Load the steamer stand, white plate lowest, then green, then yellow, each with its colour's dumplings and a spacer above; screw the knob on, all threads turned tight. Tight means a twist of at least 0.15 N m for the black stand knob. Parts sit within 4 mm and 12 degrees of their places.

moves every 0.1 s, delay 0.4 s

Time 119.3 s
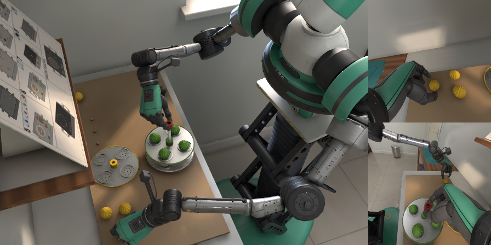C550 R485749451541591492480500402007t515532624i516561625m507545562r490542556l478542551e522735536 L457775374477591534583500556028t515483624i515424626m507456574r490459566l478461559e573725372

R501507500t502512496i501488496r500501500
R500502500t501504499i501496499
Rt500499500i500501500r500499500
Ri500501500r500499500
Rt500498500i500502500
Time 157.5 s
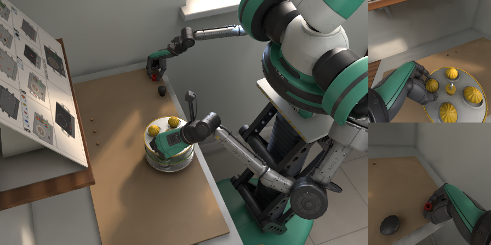C550 R467783545481590462410499544009t516529624i516561625m506544572r490540564l479539558e583730560 L483757436487591539594500533027t515483624i515424625m506456573r490460564l479461558e581735378

R500498499t500508499i501493499l500501499 L500499499
R501488499500498500500t501513497i502488497m500500498l500501499 L502491494500501500500
R501477496500495500500t502518495i503482494m500500497r500501498l500501498 L504484488
R503475486500491500500m500500497r500501497 L505488481500503500500
R504478475500487500500t501518494m500500497l500501498 L505498474500504500500
R506482467500484500500m500500497r500501498l500501498e494484516 L505509466500505500500
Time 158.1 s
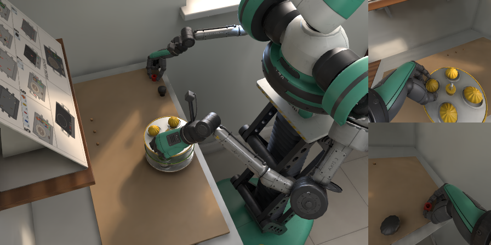C550 R467782545481590462410499543007t515530624i516561626m506544569r490541561l479540555e583729560 L483756435487591539595500532028t515483624i515424625m506456574r490460566l479461559e581734377

R506483463500482500500i502482493r500501498 L506516460501507500500
R507483461500481500500 L506519457501507500500
R507483461500481500500m500501499l500500499 L506519459500507500500e520488479
R506484461499482500500 L505516467500506500500
R506484461499482500500 L504511476500504500500
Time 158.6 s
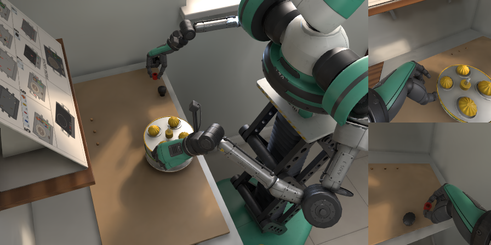C550 R470770529492591458401499517007t515531624i515560626m506544564r490542557l478542552e581722568 L486758418491591541597499523028t515483624i515424625m506456574r490460566l479461559e589731368

R506483461500481500500 L502506488
R506483461500481500500
R507484461499482500500 L500500500
R506484461499482500500e467491507 L500500500
R506483460500481500500e462488507
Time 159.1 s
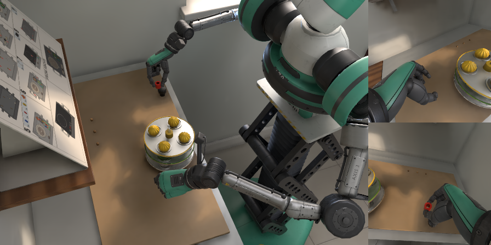C550 R474762511505591458401499486007t515531624i515560626m507545563r490543556l478542551e571717574 L489764405494591542599499516028t515483624i515424625m506456574r490460566l479461559e596726361

R506483460500481500500e459488504
R507483460500482500500e458486501
R507483460499482500500e456483499
R507482460499482500500
R507483460499482500500
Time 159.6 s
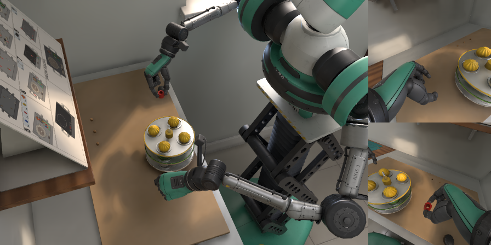C550 R478754490519591463411499454007t515531624i515560626m507545563r490543556l478542551e553712577 L489764405494591541599499516028t515483624i515424625m506456574r490460566l479461559e596726361

R505485464500484500500
R504487470500486500500e470504482
R504487469499486500500e479532472
R506488463499484500500
R507491462499484500500
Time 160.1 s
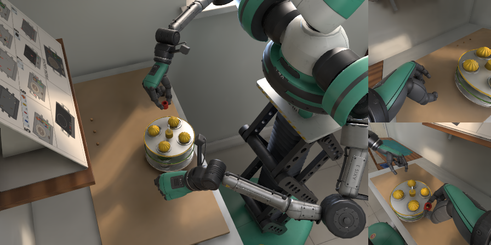C550 R482745469530591472432500426007t515531624i515560626m507545563r490543556l478542551e528700574 L488764405494591541599499516028t515483624i515424625m506456574r490460566l479461559e596726361

R506495468499486500500
R504499479500491500500
R502500491500496500500
hold
R500499501
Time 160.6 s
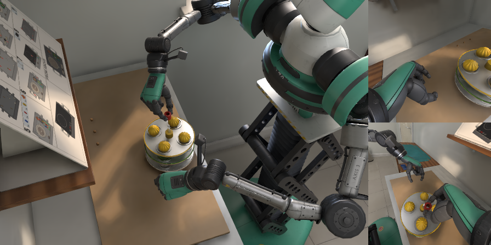C550 R485741453537591479452500412007t515531624i515560626m507545563r490543556l478542551e516715557 L488764405494591541599499516028t515483624i515424625m506456574r490460566l479461559e596727361

hold
hold
hold
hold
hold
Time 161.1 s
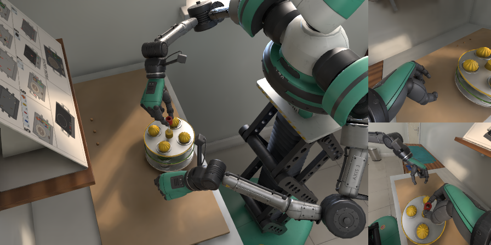C550 R485741451538591481455500411007t515531624i515560626m507545563r490543556l478542551e515717554 L488764405494591541599499516028t515483624i515424625m506456574r490460566l479461559e596727361

hold
R500500500
hold
hold
R500500500
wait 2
R500506500
R500511501
R501514501
R500515500
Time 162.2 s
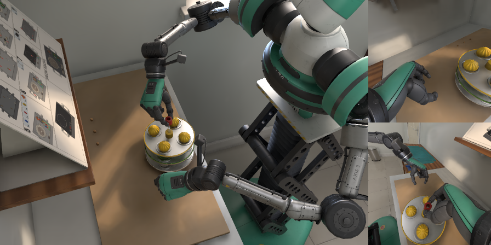C550 R485741451538591481455500411007t515531624i515560626m507545563r490543556l478542551e515717554 L488764405494591541599499516028t515483624i515424625m506456574r490460566l479461559e596727361

R500517499
R500517500
R500512500
R500507500t501514496i502486495
Rt501505499i501495499
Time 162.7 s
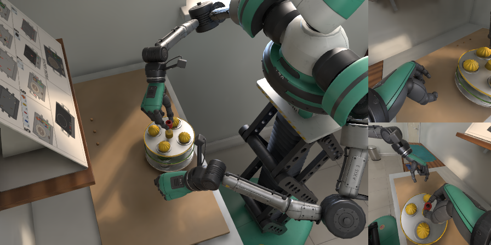C550 R485748451538591481455500411007t515531624i515560626m507545563r490543556l478542551e517719555 L488764405494591541599499516028t515483624i515424625m506456574r490460566l479461559e596727361

Rt500499500i500501500
Rt500499500i500501500
Rt500498500i500502500
Rt500498500i500502500
Rt500495500i500507500m500500502r500499501l500499501
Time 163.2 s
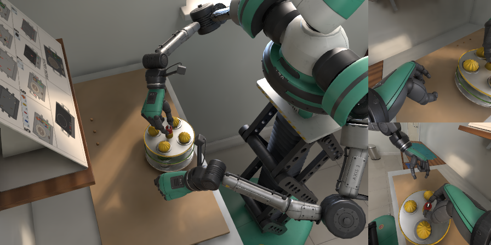C550 R485752451538591481455500411008t516530625i515561626m507545563r490543556l478542551e518720554 L488764405494591541599499516028t515483624i515424625m506456574r490460566l479461559e596727361

Rt500496500m500501504r500499504l500500503
Rt500498500i500504500m500499506l500499504
Rm500500506r500499507l501497504
Rl501498504
Rm500500502r500499504l501499504
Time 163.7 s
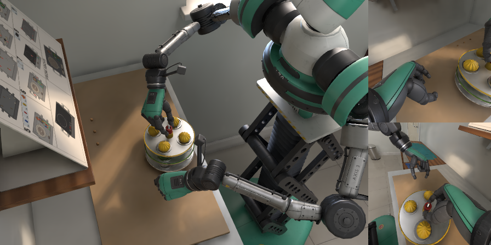C550 R485752451538591481455500411016t515525625i515567626m507545564r490542557l478541552e518720554 L488764405494591541599499516028t515483624i515424625m506456574r490460566l479461559e596727361

Rm500500502l501500502
Rr500500501l500500502
Rm500500502l500500501
R499498501
R494490503500499501500
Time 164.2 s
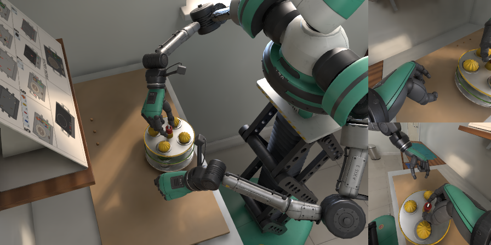C550 R485752451538591481455500411018t515524625i516569626m507545572r490540565l479539559e518720554 L488764405494591541599499516028t515483624i515424625m506456574r490460566l479461559e596727361

R488482507500497503500m500499501
R482482514501495504500
R479487522501494505500t500498500i500502500
R482495532501493506500t500493500i500507500
R488503541502492507500
R495512547502491507500
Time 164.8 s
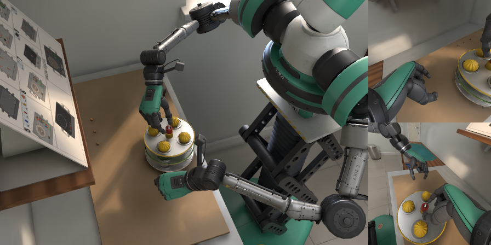C550 R481747453536592482458498409017t515524625i516569626m507544574r490540566l479539559e516717555 L488764405494591541599499516028t515483624i515424625m506456574r490460566l479461559e596727361

R499518550502491507500
R500520551502491508500
R501521550502490508500
R501521550502490508500e522483519
R501522550502490508500e526501513
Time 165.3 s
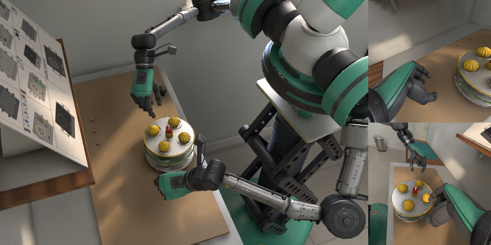C550 R474749476525596490473497404027t515518625i515576626m507544574r490540566l479539559e521707567 L488764405494591542599499516028t515483624i515424625m506456574r490460566l479461559e596727361

R502522551502491507500
R502523552502491507500
R501522552502490508500
R501522550503490507500
R502518541503492506500
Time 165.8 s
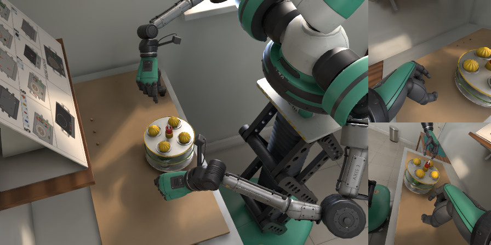C550 R474759499513599495489497401028t515517625i515576626m507544574r490540566l479539559e535702577 L488764405494591542599499516028t515483624i515424625m506456574r490460566l479461559e596726361

R502514530502495504500
R501508516501497502500
hold
hold
hold
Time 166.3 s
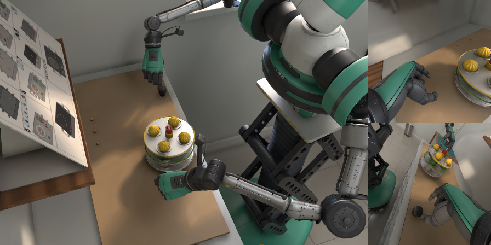C550 R474769524500600499505499400028t515517625i515576626m507544574r490540566l479539559e546708578 L488764405494591541599499516028t515483624i515424625m506456574r490460566l479461559e596726361

hold
hold
hold
hold
hold
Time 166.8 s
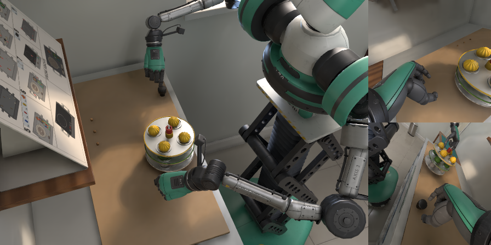C550 R474771526499600500507500400028t515517625i515576626m507544574r490540566l479539559e546708578 L488764405494591541599499516028t515483624i515424625m506456574r490460566l479461559e596726361

R503509494
R506517490e499501499
R505521491
R503518495
R501511498
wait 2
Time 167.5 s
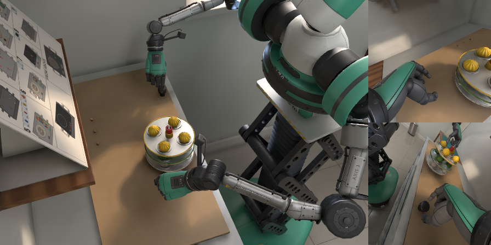C550 R476778523499600500507500400028t515517625i515576626m507544574r490540566l479539559e546709577 L488764405494591541599499516028t515483624i515424625m506456574r490460566l479461559e596726361

R500500500t500504500i500496500
Rt500507500i500494500
R500501500i500493500
Rt500505500i500493500
Rt500501500i500493500
Rt500506499i500493498
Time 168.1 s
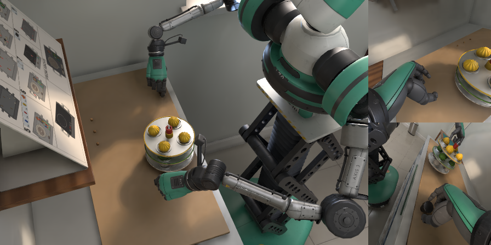C550 R476779523499600500507500400024t515519625i515574626m507544574r490540566l479539559e545710577 L488764405494591541599499516028t515483624i515424625m506456574r490460566l479461559e596726361

Rt501513497i501488496m500500497r500500497l500500498
Rt501519495i502484495l501500497
Rm500500497r500500497
Rt502519495i503483495m500500497r500500497l501501497
Rm500500497
